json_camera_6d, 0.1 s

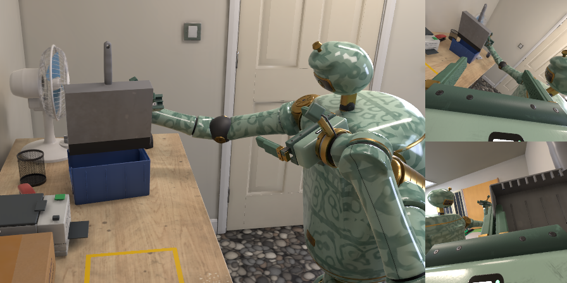R -184 -133 1409, 31 -13 -94, -94 9 -33, 3. L 145 -29 947, -51 -28 81, 80 -51 33, 110. Camera 1585, 4 -92 -38
{"right": {"position": [-0.184, -0.133, 1.409], "rotation": [-0.126, -0.987, 0.099, -0.941, 0.087, -0.326], "gripper": 0.003}, "left": {"position": [0.145, -0.029, 0.947], "rotation": [-0.321, -0.814, -0.483, 0.797, -0.508, 0.326], "gripper": 0.110}}

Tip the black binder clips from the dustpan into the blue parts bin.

{"right": {"position": [-0.185, -0.135, 1.412], "rotation": [-0.130, -0.984, 0.123, -0.939, 0.082, -0.335], "gripper": 0.000}, "left": {"position": [0.145, -0.029, 0.947], "rotation": [-0.320, -0.815, -0.484, 0.798, -0.507, 0.326], "gripper": 0.110}}
